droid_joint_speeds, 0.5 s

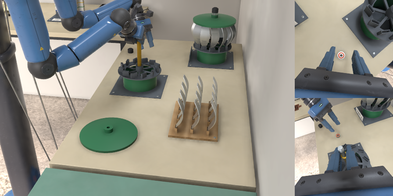R joints -33 -1 115 28 -72 147, 427 124 208, 29 71 -64, 93 -38 0, 17. L joints 32 5 98 31 -103 95, 461 325 103, 25 -44 -86, -87 -50 1, 46. Torso joints 803. Base. Camera 424 -1307 750, 2 87 -50, 100 -3 -1

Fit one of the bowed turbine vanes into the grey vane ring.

[0.01, -0.01, 0.01, 0.00, 0.00, 0.00, 0.64, 0.00, 0.00, 0.00, 0.00, 0.00, 0.00, 0.51, 0.000, 0.000, 0.000, 0.000]
